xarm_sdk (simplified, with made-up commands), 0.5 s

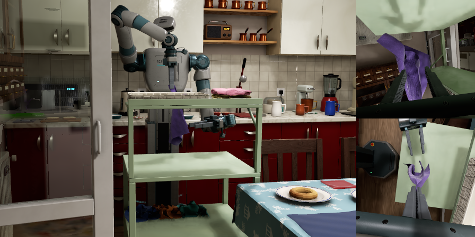R 567 -56 1212, 0 3 -100, 100 0 0, 2. L 558 78 986, 31 -95 -5, 95 31 0, 50. Base. Camera 2793 -467 1301, -97 20 -12, 20 98 1
right.set_servo_cartesian([567.1, -55.5, 1211.7, 179.9, -1.8, 90.0])
right.set_gripper_position(12)
left.set_servo_cartesian([558.2, 77.5, 985.5, 177.4, 87.0, 105.5])
left.set_gripper_position(335)
base.move(0.0, 0.0, 0.0)

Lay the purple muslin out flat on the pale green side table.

right.set_servo_cartesian([567.1, -55.1, 1212.0, 179.9, -1.7, 90.0])
right.set_gripper_position(0)
left.set_servo_cartesian([541.1, 133.4, 984.6, 183.1, 89.8, 111.2])
base.move(0.0, 0.1, 0.0)
